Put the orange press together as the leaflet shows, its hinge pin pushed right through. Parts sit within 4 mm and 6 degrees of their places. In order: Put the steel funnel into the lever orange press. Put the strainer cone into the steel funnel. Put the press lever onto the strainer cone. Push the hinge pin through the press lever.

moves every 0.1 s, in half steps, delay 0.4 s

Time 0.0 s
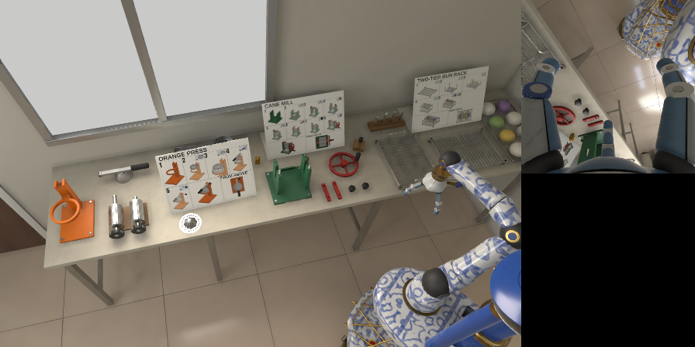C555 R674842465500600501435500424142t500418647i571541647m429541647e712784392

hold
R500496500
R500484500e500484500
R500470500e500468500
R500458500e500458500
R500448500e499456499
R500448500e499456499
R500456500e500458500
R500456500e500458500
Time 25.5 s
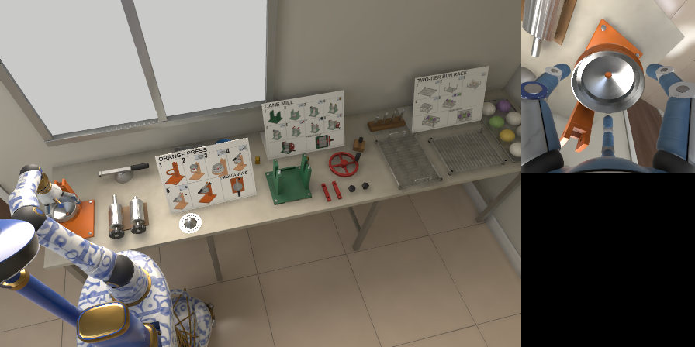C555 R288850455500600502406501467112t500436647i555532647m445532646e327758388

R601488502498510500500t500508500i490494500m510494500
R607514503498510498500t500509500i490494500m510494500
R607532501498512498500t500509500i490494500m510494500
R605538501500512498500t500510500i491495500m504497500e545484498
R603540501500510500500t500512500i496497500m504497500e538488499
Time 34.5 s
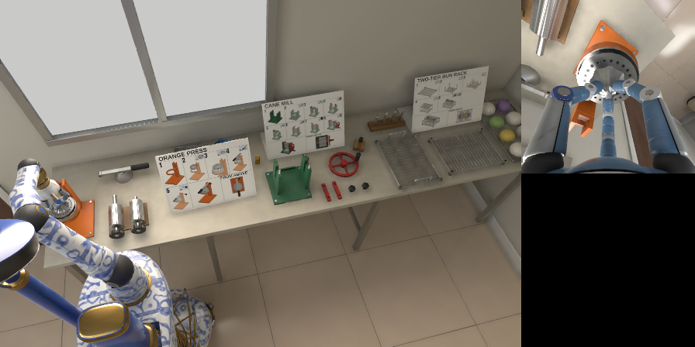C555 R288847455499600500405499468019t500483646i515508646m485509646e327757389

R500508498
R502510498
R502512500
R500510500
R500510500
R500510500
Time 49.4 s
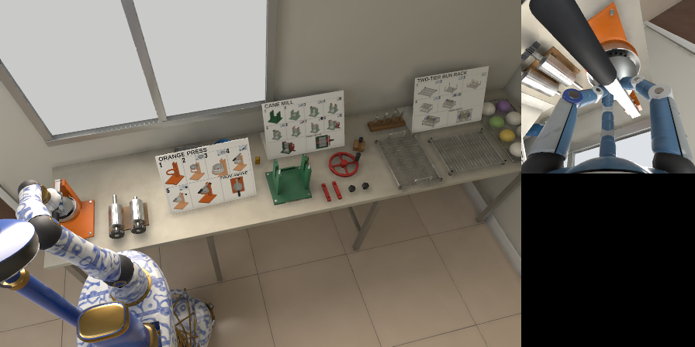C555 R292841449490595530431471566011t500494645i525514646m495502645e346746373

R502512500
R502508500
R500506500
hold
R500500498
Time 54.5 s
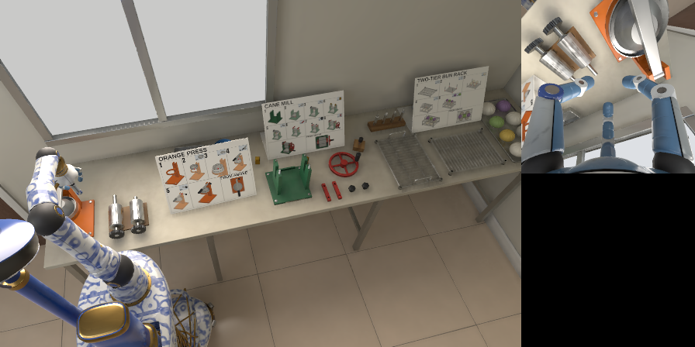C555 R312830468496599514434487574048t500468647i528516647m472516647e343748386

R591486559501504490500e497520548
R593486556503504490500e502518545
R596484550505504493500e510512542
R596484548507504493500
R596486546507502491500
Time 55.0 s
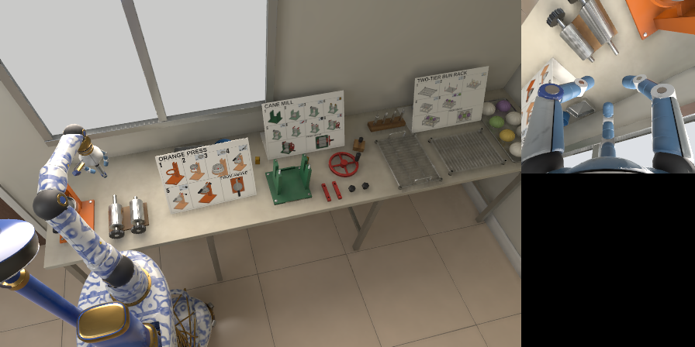C555 R335826486503600507437497578048t500468647i528516647m472516647e341753401

R596486546508502489500
R598484548509502491500
R598484546509502491500
R598484546509502491500e525518540
R592486546509502491500e526522542
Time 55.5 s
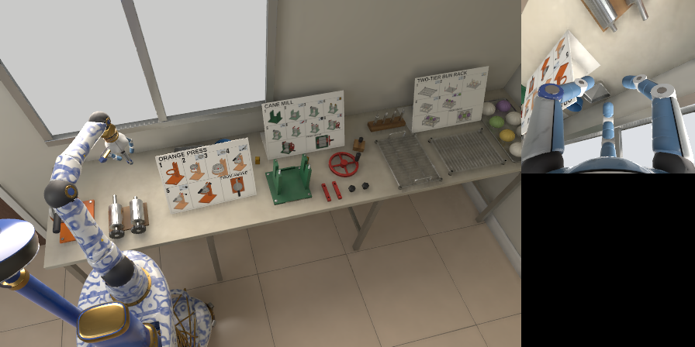C555 R363822501512599511439498579048t500468647i528516647m472516647e345757415

R583488540509502491500
R570490532507502493500
R549492523505502495500
R530494514
R513498506502500498500
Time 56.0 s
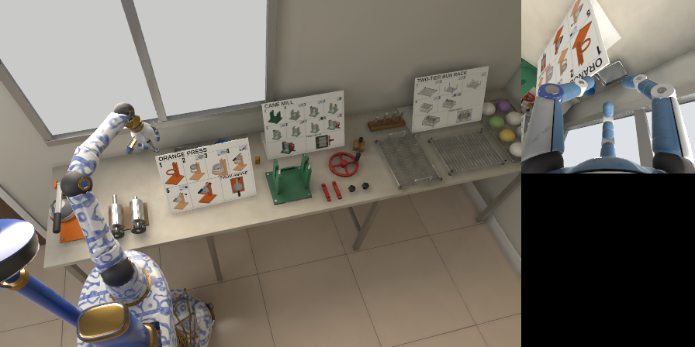C555 R389818514519597517441497580048t500468647i528516647m472516647e354762426

hold
R500498500
hold
hold
B500498500
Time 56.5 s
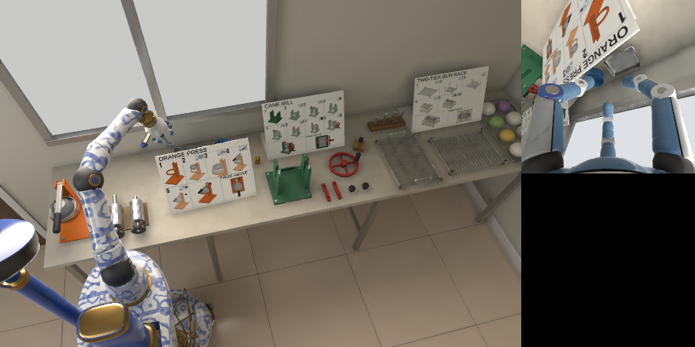C555 R399817518522595520441497581048t500468647i528516647m472516647e357764430

B500494500
B500489500
B500484500
B500480500
B499476500
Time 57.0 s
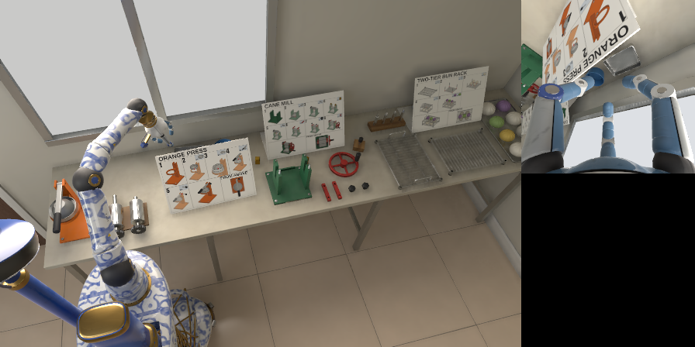C555 R399816518522595520441497581048t500468647i528516647m472516647e358764430

B499471500
B500467501
B500463501
B499460500
B499456500
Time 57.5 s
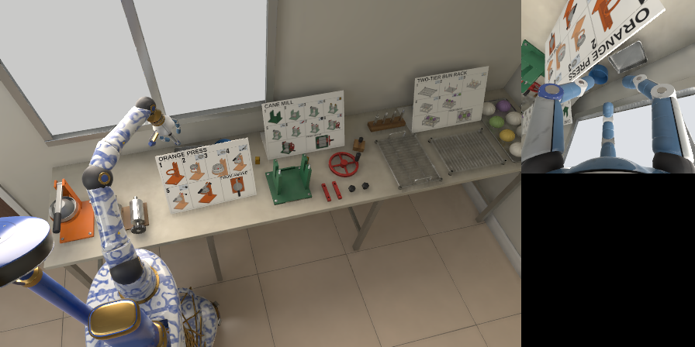C555 R409816521522595520441497581048t500468647i528516647m472516647e370764433

B499453500
B499450500
B499447500
B499445501
B499443501
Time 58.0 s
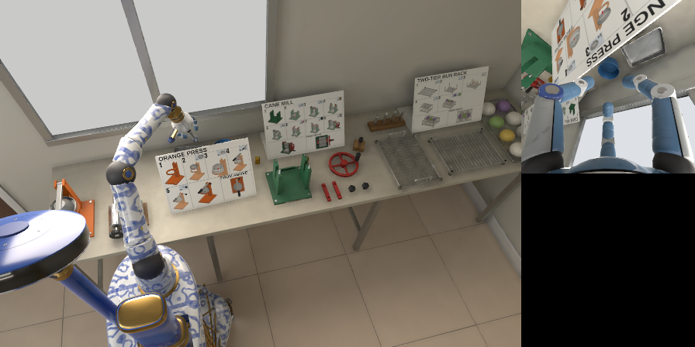C555 R430816526522595520441497581048t500468647i528516647m472516647e391764438

B499441500
B500439500
B500438501
B499438501
B498437500
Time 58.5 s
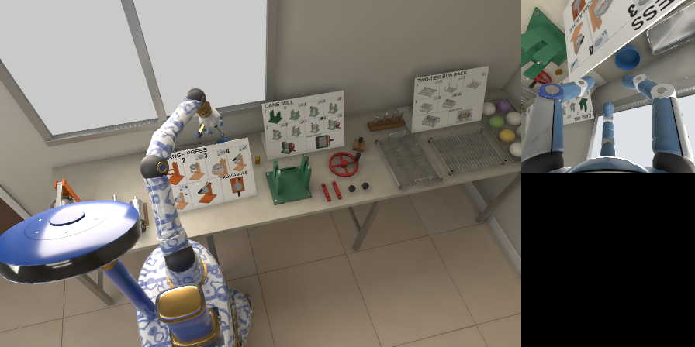C555 R458816533522595520441497581048t500468647i528516647m472516647e420764445

B499437500
B499437501
B499438501
B499439500
B499440500
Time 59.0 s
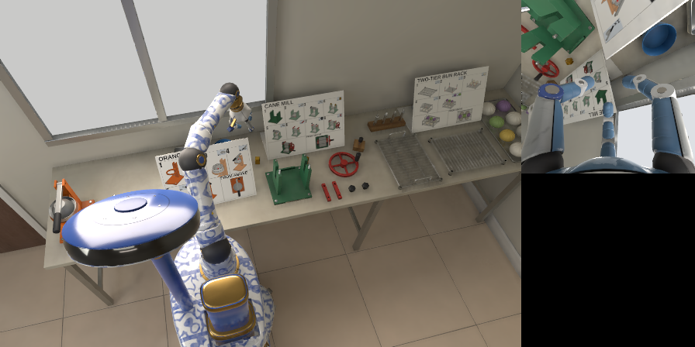C555 R490816541522595520441497581048t500468647i528516647m472516647e452764453

B499442500
B499444501
B499446501
B499449500
B500452500
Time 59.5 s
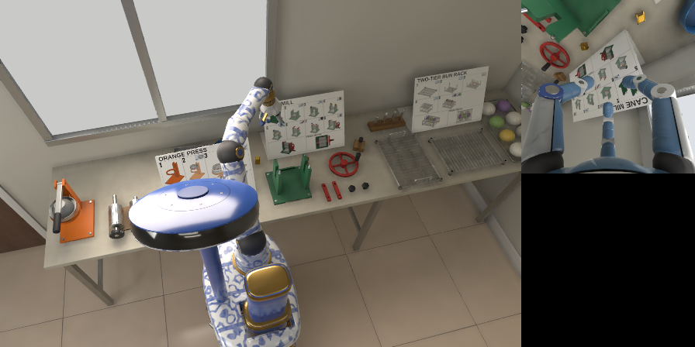C555 R522816550522595520441497581048t500468647i528516647m472516647e484764461

B500455500
B499458500
B499462500
B500466501
B500470501
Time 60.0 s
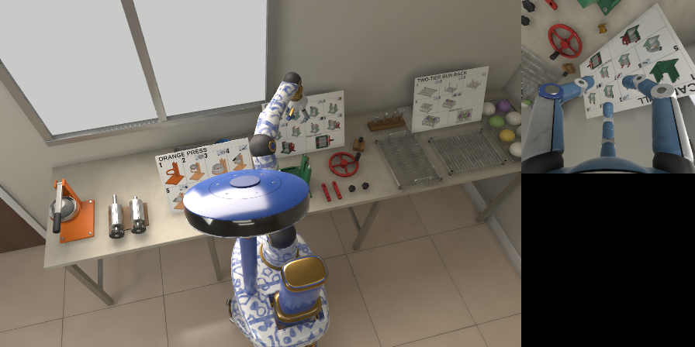C555 R548816557522595520441497580048t500468647i528516647m472516647e510764468

B499474500
B499478500
B500483500
B500487500
R498500500 B500492500
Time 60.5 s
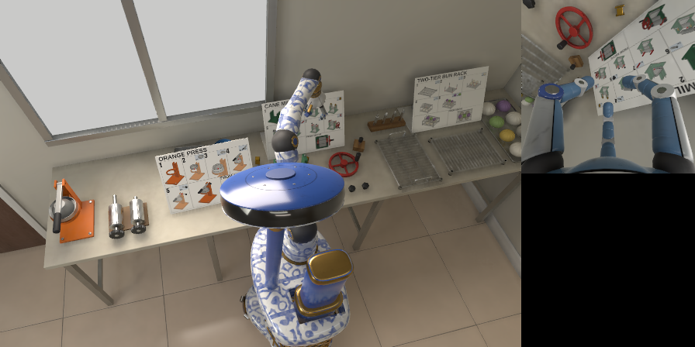C555 R566816561522595520441497580048t500468647i528516647m472516647e527764472

hold
hold
hold
hold
R508506501
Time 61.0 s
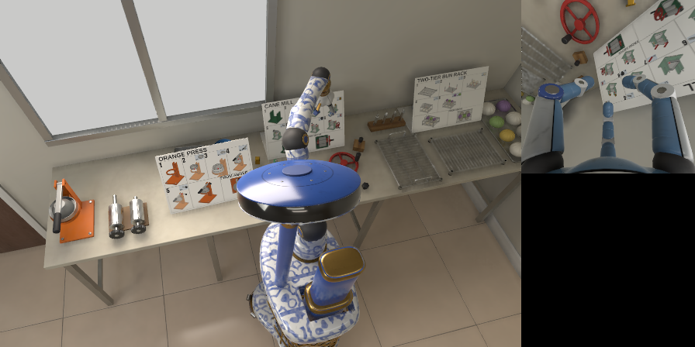C555 R574816563522595520441496580048t500468647i528516647m472516647e532764474

R518516503500502498500
R535532507499502496500
R549544511499504496500
R565558514499506494500
R575568515497506491500
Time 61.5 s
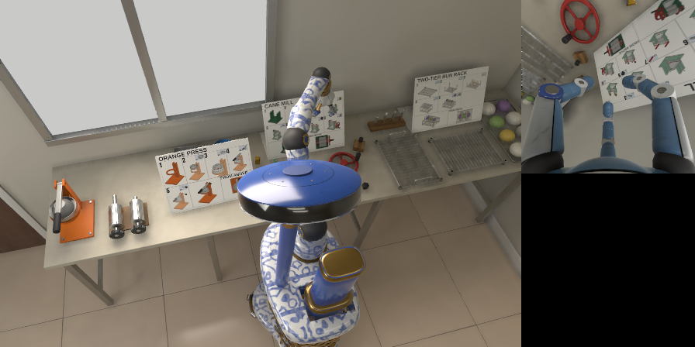C555 R574817563522595520441497580048t500468647i528516647m472516647e533764475

R578572516497506491500
R580572516499506492500
R580572516500504490500
R578572518500504490500e528554541
R580572518499506492500
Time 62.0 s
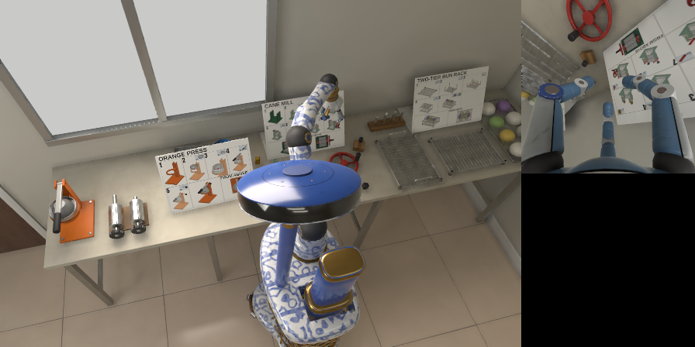C555 R588830566528594518444501583048t500468647i528516647m472516647e537770481

R580572516499506492500
R580572516500506490500
R576572518500506490500
R560570515499504494500
R541564510501502496500
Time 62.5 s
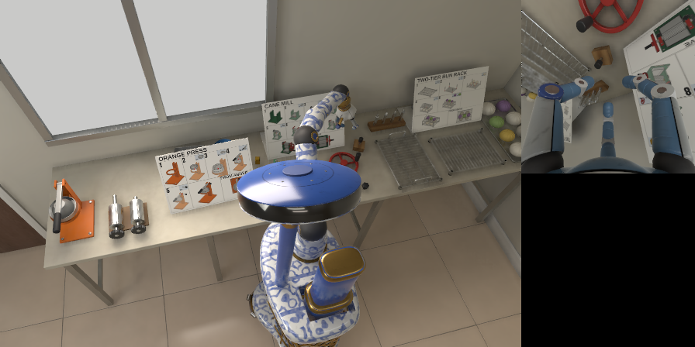C555 R612852571536592513449507586048t500468647i528516647m472516647e549787494

R521548505
R508530501500500498500
R502514500500500498500
R500504500
R498500500
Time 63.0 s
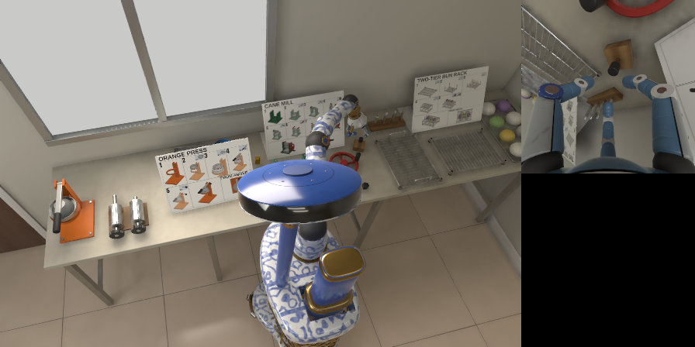C555 R628870575542590510453511588048t500468647i528516647m472516647e559802500

hold
hold
hold
R500506498t500505500i495497500m504497500
R498516498
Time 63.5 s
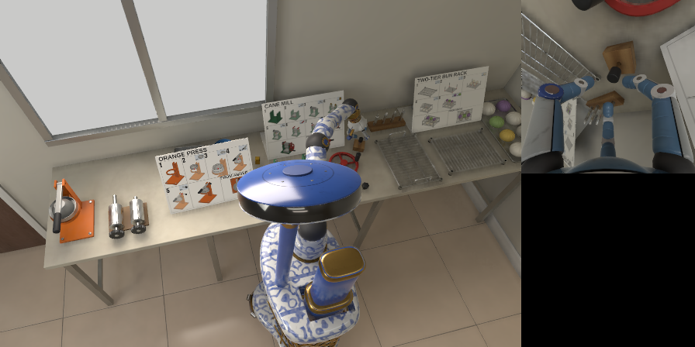C555 R628873575543590511453512588048t500468647i528516647m472516647e559803500

R498530498t500505500m504497500
R498538498t500505500i495497500m505498500
R500534498t500505500i495497500m505498500
R500522500t500505500m505498500
R500510500t500505500i495497500m505497500
Rt500505500i495497500m505497500
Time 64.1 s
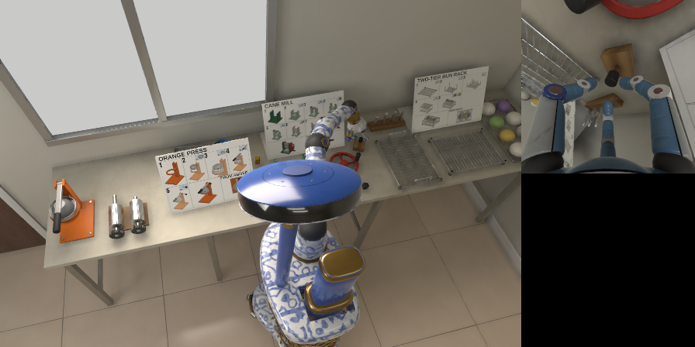C555 R628877574543590511453512588038t500473647i523513647m476513647e558805501

Rt500505500i495497500m505497500
Rt500505500i495497500m505497500
Rt500500499i495497500m501499500
Rt500508496i490494494m510494494
Rt500516492i481489487m520488487
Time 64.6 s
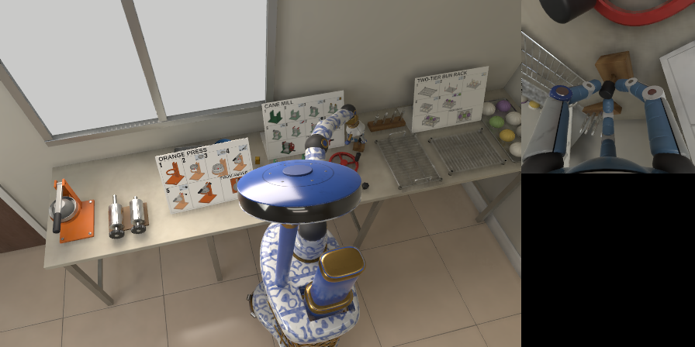C555 R628882574543590511453512588024t500480647i517510647m482510647e558806501

Rt500519490i478487484m524486484
Rt500515493i483491490m519489489
Ri484491490m518489489
hold
hold
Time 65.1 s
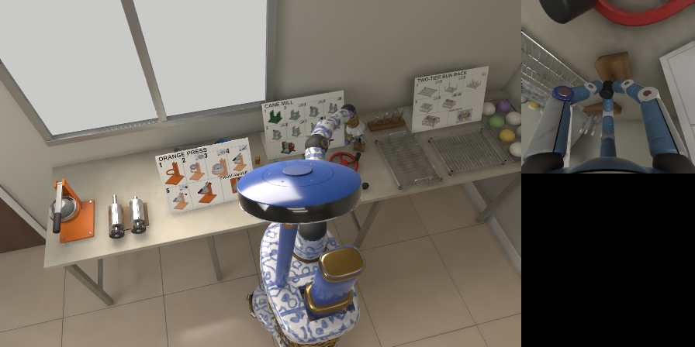C555 R628882574543590511453512588017t500483646i513507646m485509646e558806501

hold
R500488500
R500474500e494494499
R500452498
R496432497
R488414496499500504500m517488489
R473404492498500510500
